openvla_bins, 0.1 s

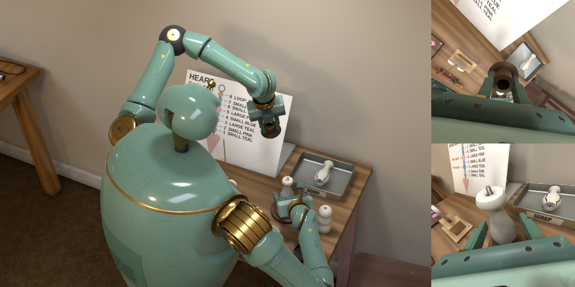R 236 165 2014, -14 -32 94, 98 -18 9, 69. L 174 -51 1946, 20 59 78, 97 -20 -10, 35. Base. Camera 2290, -7 -74 -67

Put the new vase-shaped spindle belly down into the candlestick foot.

129 129 130 134 128 130 160 135 143 122 122 122 129 1 128 128 128
